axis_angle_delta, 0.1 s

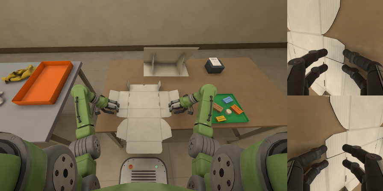R 465 -207 50, -1 58 -82, 0 82 58, 30, tips 18 -23 146, 18 23 147, -18 23 147, -18 -23 147. L 463 200 50, 0 -58 -82, 0 82 -58, 30, tips 19 23 147, 18 -23 147, -18 -23 147, -18 23 146. Base. Head 0 55. Camera 104 0 740, 57 0 -82, 0 -100 0

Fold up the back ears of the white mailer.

right position: 0.0 0.6 -2.5; rotation: -0.50 -0.73 -0.45 0.3; gripper: 3.0; index: 0.0 0.0 0.0; middle: 0.0 0.0 0.0; ring: 0.0 0.0 0.0
left position: 0.1 -0.6 -2.4; rotation: 0.45 -0.64 0.62 0.3; gripper: 3.0; thumb: 0.0 0.0 0.0; index: 0.0 0.0 0.0; middle: 0.0 0.0 0.0; ring: 0.0 0.0 0.0
base: 0.0 0.0 0.0
head: 0.1 0.0
